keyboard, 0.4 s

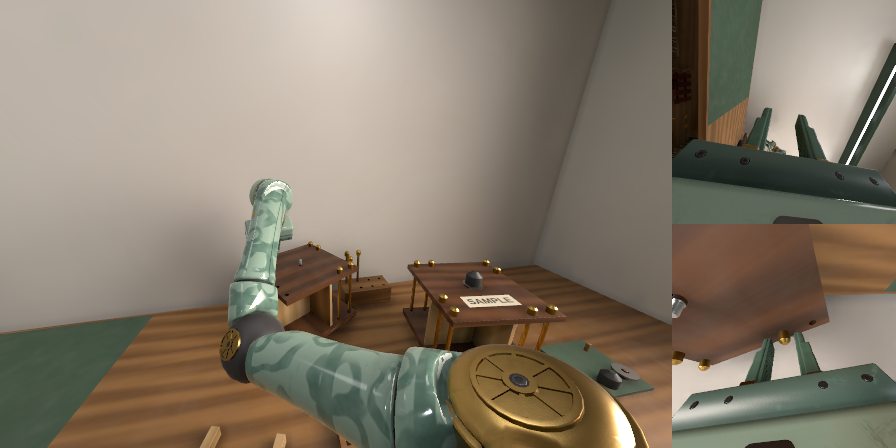R -194 272 583, -25 86 45, -89 -1 -46, 30. L -570 237 -313, -35 0 94, 0 -100 0, 34. Base. Head -60 18. Camera 1244, 0 30 95, 100 0 0

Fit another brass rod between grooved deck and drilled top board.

R> d5 r37 s6 q1
